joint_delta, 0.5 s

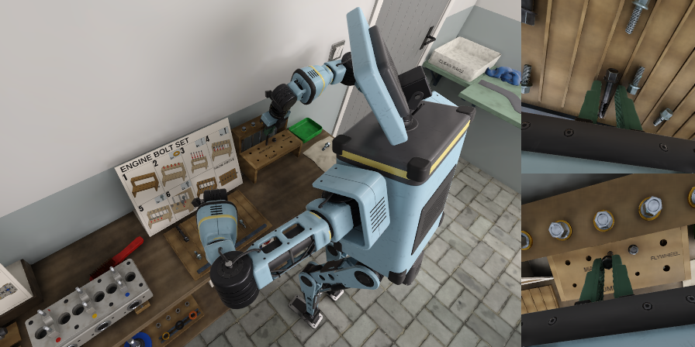R joints 117 8 -98 90 83 -82 89, 502 24 176, 27 -3 -96, -10 -99 0, 13. L joints 79 84 -84 118 77 -72 38, 351 428 26, 0 -1 -100, 2 -100 1, 21. Torso joints 472. Base. Camera -86 753 1002, 42 -50 -76, -71 -70 7

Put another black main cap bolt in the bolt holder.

R493500496499493505501487 L497498499498497504502500 B500500500
